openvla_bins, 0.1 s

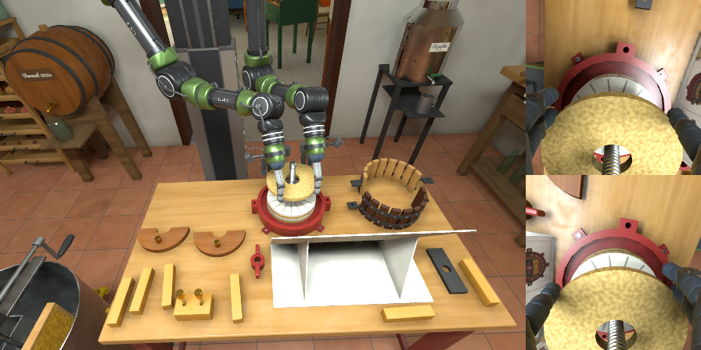R 32 24 818, -1 73 69, -30 -66 69, 110, tips 0 -65 146, 12 58 148, -12 67 146. L 155 0 835, 6 72 69, 12 68 -72, 113, tips 0 66 145, 12 -64 147, -12 -65 146. Base. Camera 730, -3 -73 -68

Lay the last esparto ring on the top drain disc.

129 136 135 128 128 128 196 128 128 128 128 128 128 128 128 128 128 135 135 128 128 128 198 128 128 128 128 128 128 128 128 128 128 128 128
